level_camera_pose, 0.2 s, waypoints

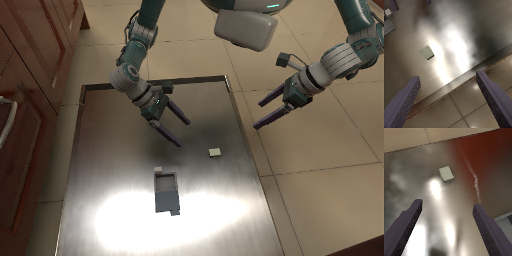R -8 583 422, 63 76 -16, -27 2 -96, 72. L 208 503 433, -47 88 12, 33 5 94, 80. Camera 670, 3 80 60, 100 -4 0
R498646355563576484473502404072 L552626358453588512533505594080

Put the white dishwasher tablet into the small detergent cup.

R506647351568574495489503401052
